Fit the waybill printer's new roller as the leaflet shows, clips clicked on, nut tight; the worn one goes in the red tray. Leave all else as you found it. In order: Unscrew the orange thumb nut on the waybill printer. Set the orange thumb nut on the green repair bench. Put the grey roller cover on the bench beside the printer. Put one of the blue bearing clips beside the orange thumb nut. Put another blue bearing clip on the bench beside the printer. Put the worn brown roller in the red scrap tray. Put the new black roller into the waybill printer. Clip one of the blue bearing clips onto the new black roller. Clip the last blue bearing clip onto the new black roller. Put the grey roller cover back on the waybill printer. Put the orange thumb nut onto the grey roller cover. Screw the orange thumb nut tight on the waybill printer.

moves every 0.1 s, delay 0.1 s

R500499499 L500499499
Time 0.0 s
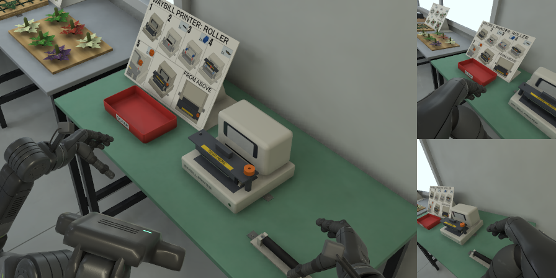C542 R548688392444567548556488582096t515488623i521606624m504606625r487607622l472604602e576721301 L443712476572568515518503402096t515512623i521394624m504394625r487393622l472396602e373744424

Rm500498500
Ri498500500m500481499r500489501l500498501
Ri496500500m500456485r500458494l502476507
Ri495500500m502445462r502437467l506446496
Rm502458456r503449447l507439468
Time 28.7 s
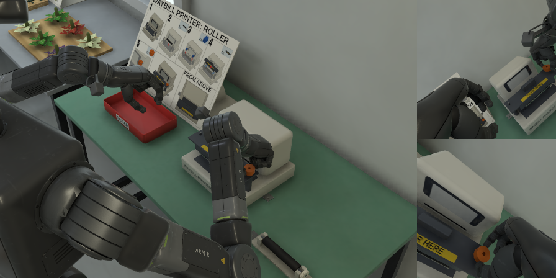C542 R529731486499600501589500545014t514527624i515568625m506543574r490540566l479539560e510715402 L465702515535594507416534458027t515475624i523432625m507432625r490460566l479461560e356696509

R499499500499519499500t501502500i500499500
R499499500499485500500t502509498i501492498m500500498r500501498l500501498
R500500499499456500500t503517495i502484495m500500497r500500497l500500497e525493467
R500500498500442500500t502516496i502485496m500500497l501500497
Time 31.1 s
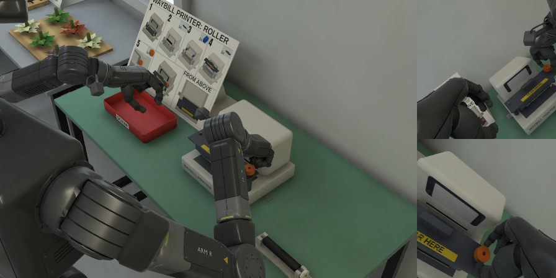C542 R529731486499600501592500540015t514526624i515569625m506543574r490540566l478539559e512714401 L465702515535594507416534458027t515475624i523432625m507432625r490460566l479461560e356696509

R499498500499522499500t500498500i500496500
R500500499499488499500t501500500i501500500
R500500498499458500500t501506499i501495499m500500499
R500500497499443500500t501514497i501489497m500500497r500500498l501501498e532488458
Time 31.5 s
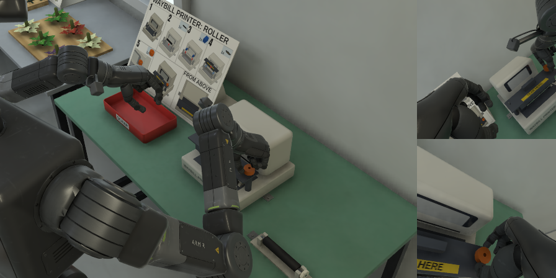C542 R529731486500600500586500551014t515526624i516567625m506543574r490540566l478539559e512713400 L465702515535594506416534458027t515475624i523432625m507432625r490460566l479461560e356696509

R500499498500439501500t501520494i502482494r500500497l501501497
R500499499500438501500i503481494m500500497
R500498499501438501500m500500497r500500497l501500498
R500498499501439501500t500517495m500500497r500500497l500500498
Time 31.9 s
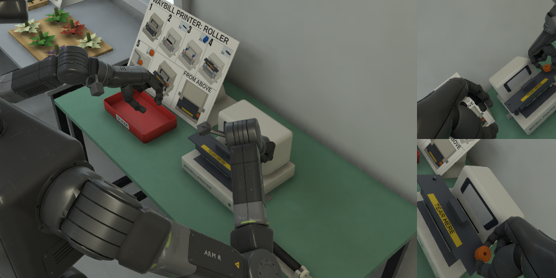C542 R529731486501600499520501598010t516529624i516566625m506543570r490540562l479540556e525705388 L465702515535594507416534458027t515475624i523432625m507432625r490460566l479461560e356696509

R500498499501441501500m500500497l500500498
R500498499501441501500i502481494m500500497r500500497l500500498
R500498499501441501500t500513497i501486496
R499498499501454501500t500504499i500495499m500500501r500501500l501500500
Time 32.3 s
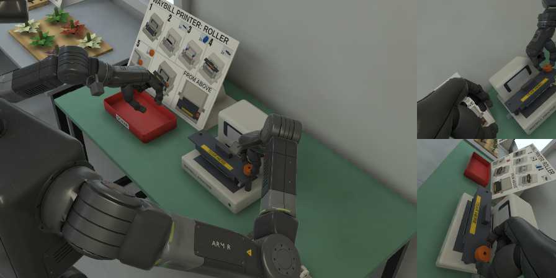C542 R529731486501600499443501582011t515529624i515566625m507543566r491540559l479540554e530697394 L465702515535594507416534458027t515475624i523432625m507432625r490460566l479461560e356696509

R499498499501470501500t500499500i501500500r500500502l500500501
R499498499500485501500t500499500i501501500m500500502
R499498499500494500500t500498500i501502500l500500501
R499498499t500498500i501502500
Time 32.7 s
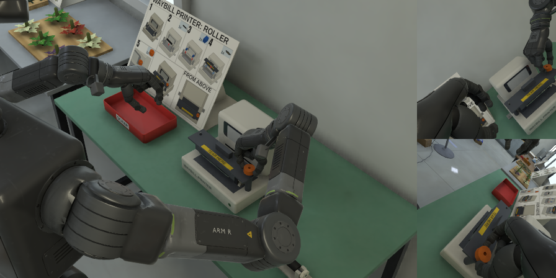C542 R529731486500600500422500563014t516527624i516569625m507543568r491540561l479540555e530694400 L465702515535594507416534458027t515475624i523432625m507432625r490460566l479461560e356696509

Rt500497500i500503500
Ri500502500
R500499500500513500500t500497500m500500502r500500502l500500502
R500499500500535500500t500497500m500500504
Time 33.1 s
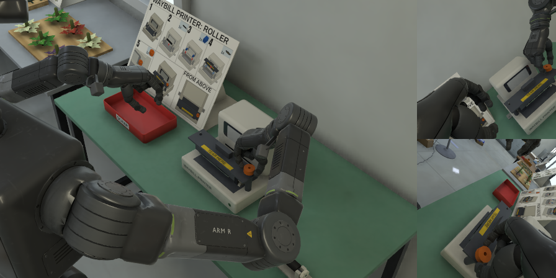C542 R529731486500600500426500567018t516524624i516571625m507543569r491540562l479540555e530695399 L465702515535594506416534458027t515475624i523432625m507432625r490460566l479461560e356696509

R500499498500552500500i499500500m500500504r499501503
R498499498501557500500i499501500m500500503r500500502l500500502e488524471
R498499499501558500500m500500502r500500502e480529484
R498499500500559500500t500499500r500500502l500500502
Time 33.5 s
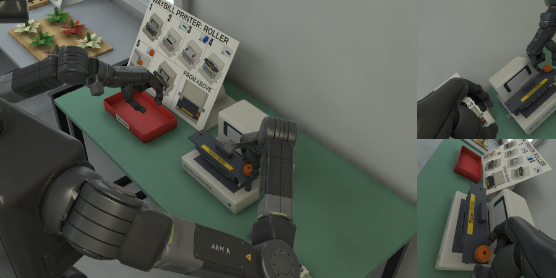C542 R529731486500600500491500600021t515522624i515572625m507543573r490540565l479539558e526703388 L465702514535594507416534458027t515475624i523432625m507432625r490460566l479461560e356696509

R499499500500561500500
R500499500500561499500
R500500500500561499500t500504500i500496500
R500499500499561499500
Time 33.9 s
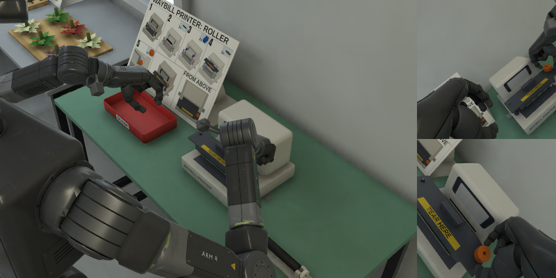C542 R529731486500600501567500574020t515522624i515572625m507543574r490540566l478540559e517712394 L465702515535594507416534458027t515475624i523432625m507432625r490460566l479461560e356696509

R498499500499554500500i500495500
R498499500499539499500t500503500i500495500
R499499499499512499500t500503500
R500500499499478500500t500499500i500499500
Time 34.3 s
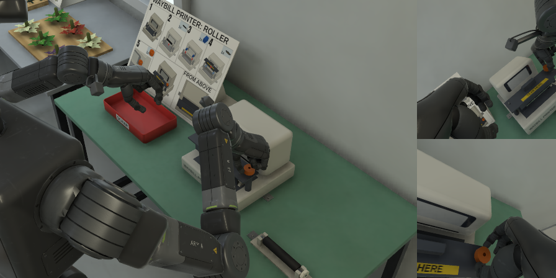C542 R529731486500600501595500530015t515526624i515567626m507543574r490540566l478540559e508715406 L465702515535594506416534458027t515475624i523432625m507432625r490460566l479461560e356696509

R500500498499452500500t501506499i501493498r500500499
R500499497500441500500t501513497i502486496m500500497r500500497l501500498
R500499498500439500500t502520494i503480493
R499499499500439501500t501518495m500500497r500500497l501500497
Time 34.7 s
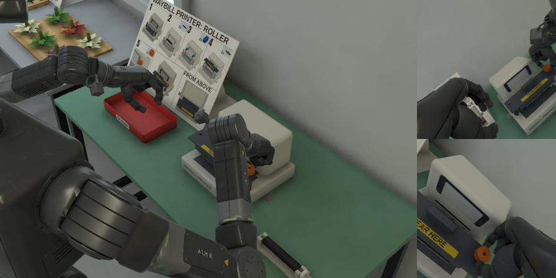C542 R529731486500600499552500585011t516529624i515565625m507543571r490540564l479540558e518711392 L465702515535594507416534458027t515475624i523432625m507432625r490460566l479461560e356696509

R499498499500439501500t500517495m500500497r500500497
R499498499501438501500m500500497l500500498
R499498499501439501500i503480494m500500497r500500497l500500498
R500498499501438501500m500500497l500500498
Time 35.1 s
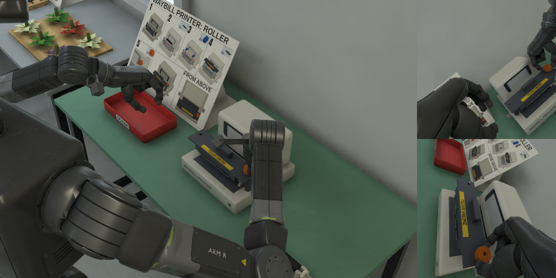C542 R529731486501600499472501596010t516529624i515565625m507543568r490540561l479540555e528701390 L465702515535594507416534458027t515475624i523432625m507432625r490460566l479461560e356696509

R499498499501446501500t500509497i502489497m500500499r500500499l500500499
R499498499501460501500t500501500i500499500m500500501r500500501l500500501
R499498499501486501500t500499500i500501500m500500502
R500499498500522500500t500499500i500501500
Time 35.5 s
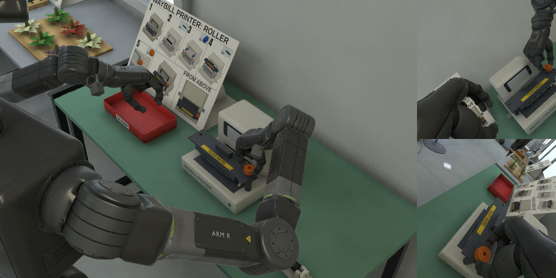C542 R529731486500600500427500568013t516527624i515567625m507543568r490540560l479540555e529696399 L465702515535594506416534458027t515475624i523432625m507432625r490460566l479461560e356696509

R500499498500548500500t500498500i501502500
R499499498500558500500t500498500i500502500e493519468
R499498499500558500500t500497500i500503499
R499499500500558500500
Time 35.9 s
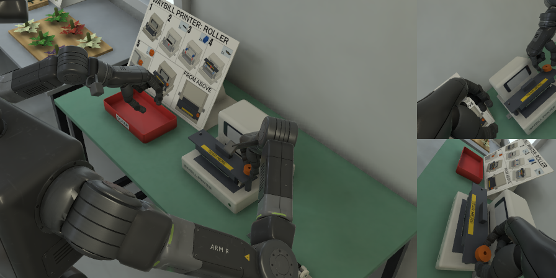C542 R529731486500600499499501600017t516525624i515570625m507543568r490540561l479540555e527703388 L465702515535594507416534458027t515475624i523432625m507432625r490460566l479461560e356696509

R499499501501558500500t500498500
R499499501501559500500t500498500m500500502r500500502l500500502
R499499500500560500500t499503501i500499501m499500506r500500505l500499504
R499499500499561500500i500498501
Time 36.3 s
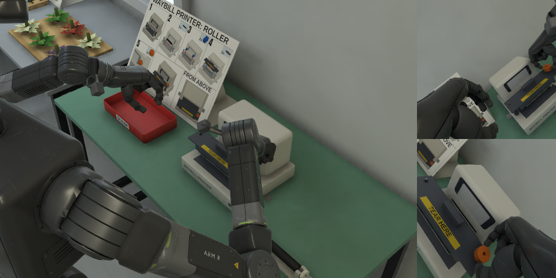C542 R529731486499600501564500576019t516524624i515571625m507543571r490540563l478539557e518711393 L465702515535594507416534458027t515475624i523432625m507432625r490460566l479461560e356696509

R499499500499556499500t500505500i500497500
R498498500499543499500t500504500i500495500
R498499499499519499500t501502500i500495500
R500499499499484500500
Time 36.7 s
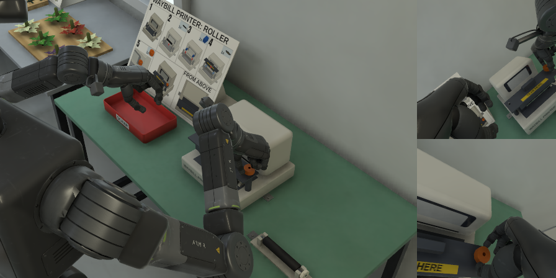C542 R529731486500600501596500529014t514527625i515568626m506543574r490540566l478539559e509714405 L465702515535594506416534458027t515475624i523432625m507432625r490460566l479461560e356696509

R501500499499456500500t502507498i501496499
R500500498499443500500t502515496i502489497m500500497r500501498l501501498
R500500498500440500500t500522493i502483494r500500497
R500499499500438501500i502483494m500500497l501501497
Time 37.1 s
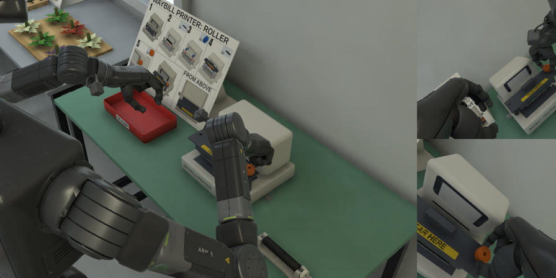C542 R529731486500600499547500588010t516530624i515566625m506543572r491540563l479540557e519710392 L465702515535594507416534458027t515475624i523432625m507432625r490460566l479461560e356696509

R500499499500438501500i502482494m500500497r500500497
R500498499501440501500m500500497r500500497l500500498
R501498499501442501500m500500497l500500498
R501498499501440501500i503481494m500500497r500500497l500500498
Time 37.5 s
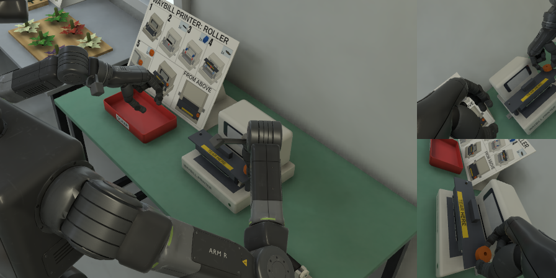C542 R529731486501600499477501597010t516530624i515566625m506543568r491540561l479540555e528701389 L465702515535594507416534458027t515475624i523432625m507432625r490460566l479461560e356696509

R500498500501443501500t499514496i502487496r500500498
R500498500501456501500t500504499i501496499m500500501r500500501l500500501
R500498500501477501500t500499500i500501500
R499498499500511500500t500499500i500501500
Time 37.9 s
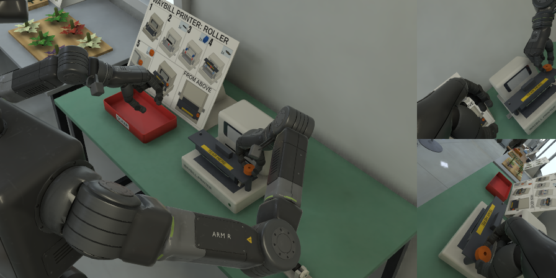C542 R529731486500600500427500569012t517529624i515567625m506543568r491540561l479540555e530695399 L465702515535594507416534458027t515475624i523432625m507432625r490460566l479461560e356696509

R499499499499541500500t499498500i500501500
R499499498500556500500t499498500i500502500e494519467
R499499499501558500500t500494500i500504500m500500502r500500501l500500501e484527478
R499499500501558500500t500494500i500505500r500500502l500500502
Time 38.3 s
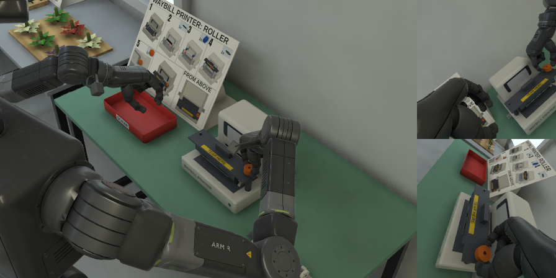C542 R529731486500600499483501598016t516526624i515570625m506543569r491540561l479540555e527702388 L465702514535594507416534458027t515475624i523432625m507432625r490460566l479461560e356696509

R499499501500560500500i500503500m500500502e476526504
R499498500500561500500i500500501m500500504r500500502l500500502
R499499500500561500500t500504500i500498500m500500504r499500503l500499503
R499500500500561500500t500506500i500495500
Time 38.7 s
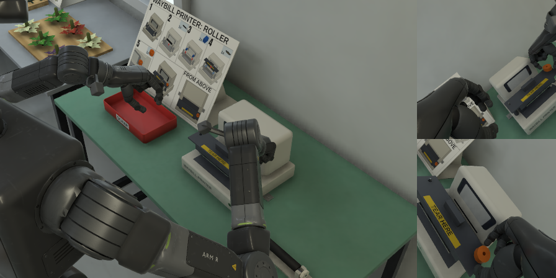C542 R529731486500600501561500579021t516522624i515573626m506543573r490540564l478540558e517712393 L465702515535594507416534458027t515475624i523432625m507432625r490460566l479461560e356696509

R498500500499559500500i500493500
R498499499499546499500t500504500
R498499499498525499500t500500499i500497500
R500500500498491500500t501506498i501495498l501500499
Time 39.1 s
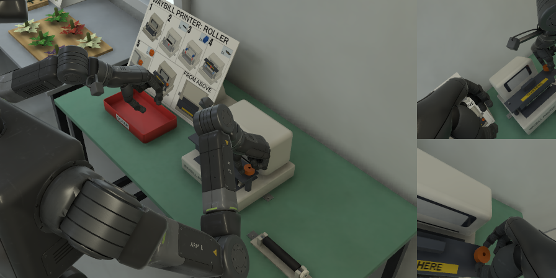C542 R529731486500600501596499529015t515526624i515567626m506543574r490540566l478539560e507715406 L465702515535594506416534458027t515475624i523432625m507432625r490460566l479461560e356696509

R500500500499460500500t501513497i501488496m500500497r500501498l501500497e523494471
R500500498500443500500t501518495i502483494r500500497
R500499497500440500500t500520495i502484495m500500497
R501499498500439500500t500518495m500500497r500500497l501501497
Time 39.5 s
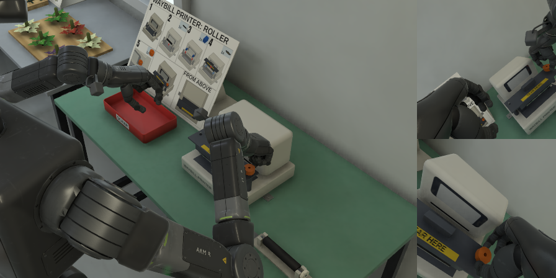C542 R528731486500600500559500580011t517528624i515565625m506543571r490540563l479539557e517712393 L465702515535594506416534458027t515475624i523432625m507432625r490460566l479461560e356696509

R501499498500438501500t499517495i503483495m500500497r500500497
R501499498500440501500m500500497
R501499499501442501500m500500497r500501497l500500498
R501499499501441501500
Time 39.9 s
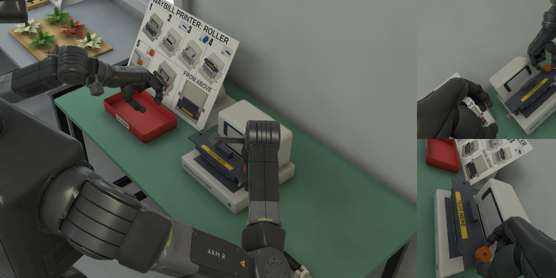C542 R528731486501600499482501598011t517529624i515566625m506543568r490540560l479540554e527702389 L465702515535594507416534458027t515475624i523432625m507432625r490460566l479461560e356696509

R501499499501441501500t498514496i502486496m500500498r500500498
R500499500501452501500t499505499i500494499m500500501r500499501
R500498500501468501500t500499500i500501500l500500501
R500498499500483500500t500499500i500501500
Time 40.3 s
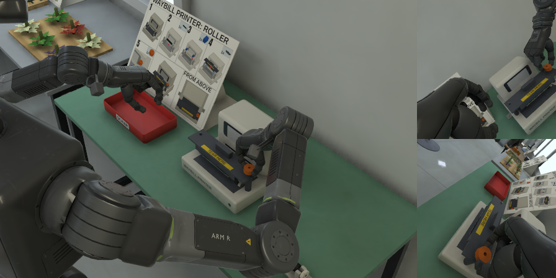C542 R529731486500600500426500568013t518528624i515567625m506543567r490540559l479540553e529696399 L465702515535594507416534458027t515475624i523432625m507432625r490460566l479461560e356696509

Rt499498500i500502500
R499499499t499498500i500502500
Rt499497500i500503500
Rt500497500i500502500m500500501r500500501l501500501
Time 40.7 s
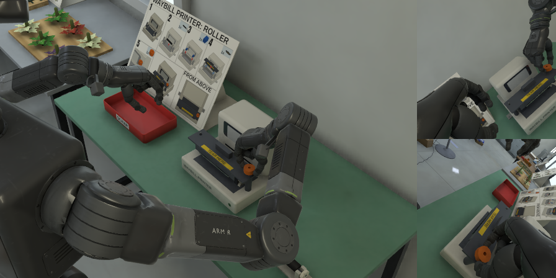C542 R529731486500600500423500563016t517526624i515570625m506543568r490540560l478540554e529695401 L465702515535594507416534458027t515475624i523432625m507432625r490460566l479461560e356696509

R499499499500502500500t499497500m500500504r500500502l501499502
R500499499500519500500t499497500i500501500m500500505l501499503
R500500499500541500500m500500502r500500502
R499499498500555500500m500500502r500500502l500500502e495519465
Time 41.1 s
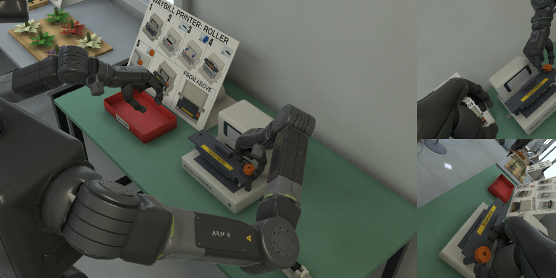C542 R529731486500600499441501581020t516522624i515572625m506543572r490540562l479539557e529698395 L465702515535594506416534458027t515475624i523432625m507432625r490460566l479461560e356696509

R499498499500558500500m500500502r500500502l500500502
R499498500501558500500r500500502
R499499501501558500500r500500502l500500502
R498499500500558500500e477523510
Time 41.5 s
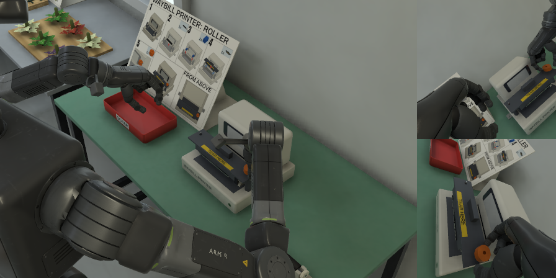C542 R529731486500600500516500599021t516522624i515572625m506543573r490540565l479539559e525705387 L465702515535594507416534458027t515475624i523432625m507432625r490460566l479461560e356696509

R499499500500560500500m500500501r500501501
R499499500500561500500t499504500i500495500
R499500500499561499500
R498499500499552499500i500495500
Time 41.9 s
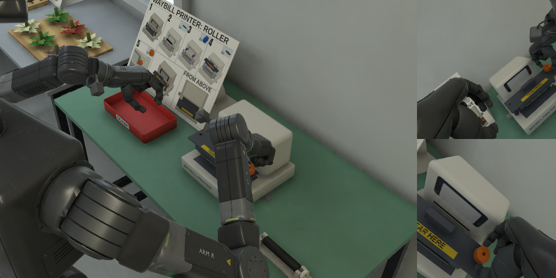C542 R529731486499600501583500555017t515524624i515569625m507543574r490540566l479539560e514713399 L465702515535594507416534458027t515475624i523432625m507432625r490460566l479461560e356696509

R498499500499536499500t500503500i500496500
R499500499499506500500t500503500
R500500499498472500500t500503500i500499500e518495479
R501500498499448500500i500495499
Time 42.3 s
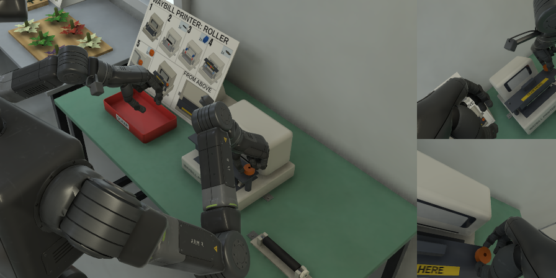C542 R529731487500600500590500543013t515527624i515567626m507543574r490540566l479539560e511713402 L465702515535594506416534458027t515475624i523432625m507432625r490460566l479461560e356696509

R500499497500439500500t501510498i502487497m500500498r500500498l500501498
R500499498500438501500t501517495i503481494m500500497r500500497l501500497
R500499498500438501500t500518494i503480493m500500497l501501497
R500499499501439501500t499518494i503478492m500500497r500500497l501501497
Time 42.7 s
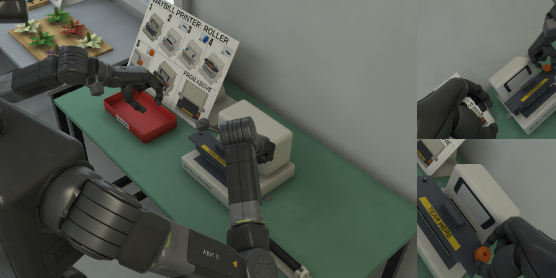C542 R529731486500600499529501596011t517529624i515565625m507543572r490540563l479539557e523707389 L465702515535594507416534458027t515475624i523432625m507432625r490460566l479461560e356696509

R500499499501441501500i503479493m500500497r500500497
R500499498501441501500m500500497l500500498
R500499498501440501500m500500497r500500497l500500498
R500498499501448501500t500509498i502489497m500500499r500500499l500500499
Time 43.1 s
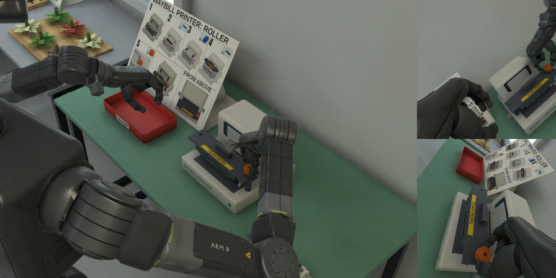C542 R529731486500600499451501587011t515529624i515565625m507543568r491540560l479540554e529698393 L465702515535594507416534458027t515475624i523432625m507432625r490460566l479461560e356696509

R500498499501461501500t501500500i500499500m500500502r500500501l500500501
R500498499500491500500t500499500i500501500m500500502
R500499499500525500500t500498500i500501500
R500499498500549500500t499498500i500501500
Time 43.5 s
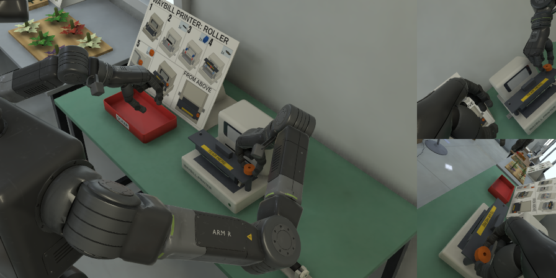C542 R529731486500600499445501583014t516527624i515568626m507543569r491540561l479540555e530696396 L465702515535594506416534458027t515475624i523432625m507432625r490460566l479461560e356696509

R499499498500556500500t500497500i500502500e489523471
R499498499500559500500t500496500i500505499m500500502r500500502l500500502e481528484
R499499500500560500500t499496500i500504499l500499502
R500499501500561500500m500500502r499500503l500499503
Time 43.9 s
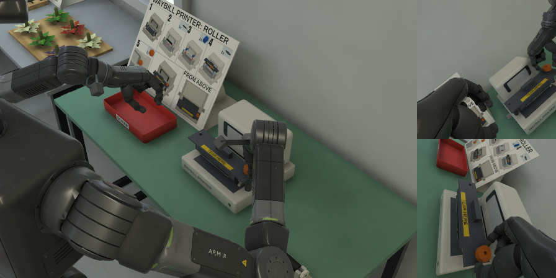C542 R529731486500600499511501599020t516523624i515572625m507543571r491540563l478540557e524706388 L465702515535594507416534458027t515475624i523432625m507432625r490460566l479461560e356696509

R499499501500561499500i500501500m499500503
R499499500500561499500t500505500i500496500r500500503l500500502
R499499500500561499500t500505500i500491500r500500502
R499499500499554500500i500496500
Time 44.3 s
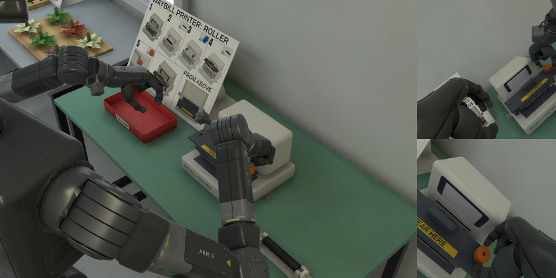C542 R529731486499600501581500558016t515525624i515570625m506543573r490540566l478539559e513713398 L465702515535594507416534458027t515475624i523432625m507432625r490460566l479461560e356696509

R498499500499539500500t500503500i500496500
R499499499499512499500t500498500i500499500
R500500499499478499500t501504499i501495499r500500499
R500500498499452500500t501511497i501488497m500500498r500500497l501500498
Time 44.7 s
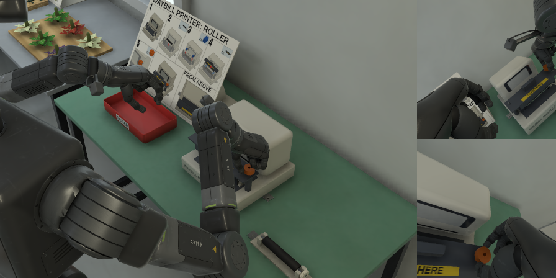C542 R529731487500600501592500540014t515526624i515567625m506543574r490540566l478539559e510714403 L465702515535594506416534458027t515475624i523432625m507432625r490460566l479461560e356696509

R500500498499441500500t502519495i503482494m500500497
R500499498500438500500i503482494m500500497r500500497l501501497
R500499499500438501500t500517495m500500497r500500497
R499499499501439501500m500500497l501500498
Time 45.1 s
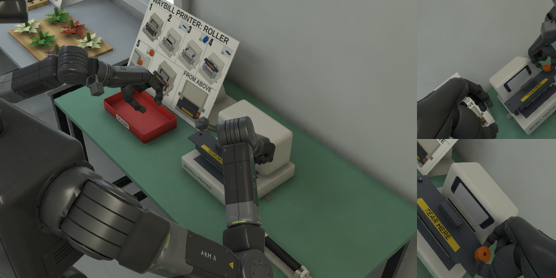C542 R529731486500600499533501594010t516529624i516565625m506543570r490540562l479540556e521708390 L465702515535594507416534458027t515475624i523432625m507432625r490460566l479461560e356696509

R499499499501440501500m500500497r500500497l500500498
R500499499501440501500m500500497l500500498
R500499499500440501500
R500498499501445501500t500510497i501489497
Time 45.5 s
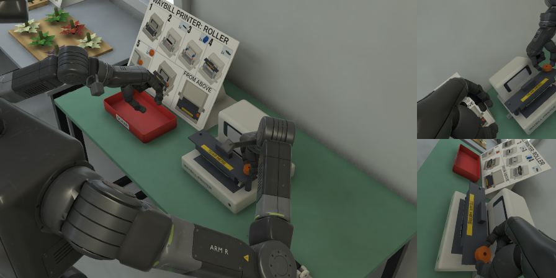C542 R529731486501600499454501589010t516529623i516565625m506543567r490540560l479540554e529699393 L465702515535594507416534458027t515475624i523432625m507432625r490460566l479461560e356696509

R499498499501459501500t500502500i500498500m500500501r500500501l500500501
R499498499501484501500t500499500i500501500
R500499498500519500500t499499500i500501500
R500499498499545500500t499498500i500502500m500500501
